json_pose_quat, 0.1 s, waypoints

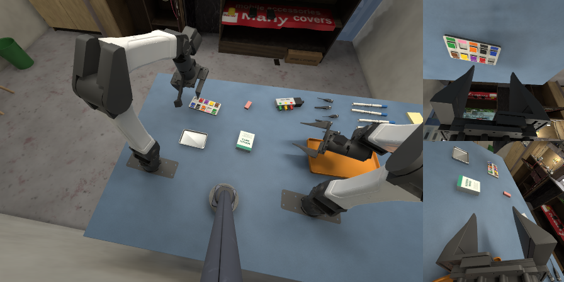R 272 -211 910, 34 87 -35, 78 -6 62, 75. L 368 237 890, 33 -2 -94, 10 100 1, 75. Camera -98 17 1426, 45 12 -88, 26 -97 0
{"right": {"position": [0.272, -0.211, 0.910], "rotation": [0.134, -0.470, -0.673, -0.555], "gripper": 0.075}, "left": {"position": [0.368, 0.237, 0.890], "rotation": [0.168, 0.049, 0.985, -0.002], "gripper": 0.075}}

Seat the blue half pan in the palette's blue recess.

{"left": {"position": [0.360, 0.238, 0.902], "rotation": [0.162, 0.051, 0.985, 0.006]}}
